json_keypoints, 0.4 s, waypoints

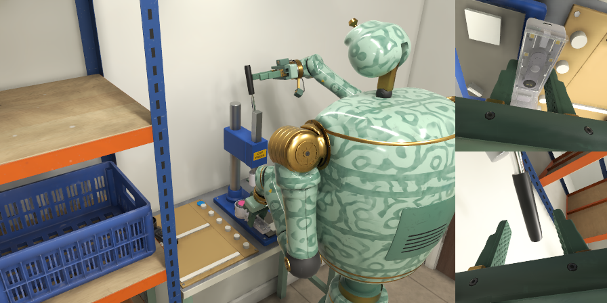R 542 83 485, 5 100 -7, -96 7 28, 55. L 323 193 55, 28 4 -96, -20 98 -1, 34. Base. Camera -699 732 930, 81 -35 -47, -39 -92 0
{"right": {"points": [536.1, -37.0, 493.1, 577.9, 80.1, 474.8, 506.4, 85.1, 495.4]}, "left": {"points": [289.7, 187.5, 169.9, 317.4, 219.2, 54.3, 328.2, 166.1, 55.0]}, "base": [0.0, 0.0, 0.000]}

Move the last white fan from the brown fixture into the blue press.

{"right": {"points": [536.3, -37.2, 492.7, 578.0, 79.9, 474.4, 506.6, 84.9, 495.1]}, "left": {"points": [305.4, 130.0, 165.2, 333.4, 158.9, 49.6, 343.4, 111.7, 50.3]}, "base": [-0.1, 0.0, 0.000]}
